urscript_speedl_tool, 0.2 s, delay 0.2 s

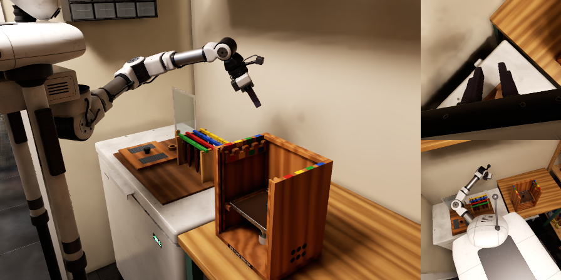R 161 345 1192, 50 87 1, 0 2 -100, 26. Base. Camera 1504, -1 38 93, 100 3 0

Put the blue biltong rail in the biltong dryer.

speedl(in_tool([-0.118, 0.001, -0.002, -0.29, -0.09, 0.61]), a=5)
rq_move(195)
set_base([0.000, 0.000, 0.00])
